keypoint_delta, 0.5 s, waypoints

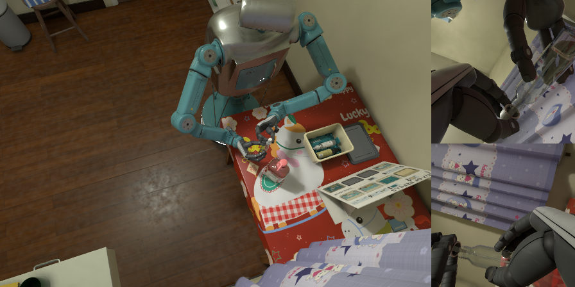R 250 1166 449, 82 -57 -5, -4 3 -100, 25, tips 15 26 124, 21 65 125, 4 66 125. L 260 1090 458, 13 -38 -92, 98 16 7, 17, tips 15 -31 125, 21 -64 125, 4 -61 124. Base. Camera 2061, 3 93 38, 100 -3 0

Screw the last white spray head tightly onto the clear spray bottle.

R500500500499501485500500515t502513498i500490497m500498499 L500500500485498499516503501t500482494i500511497m501507497 B499500500
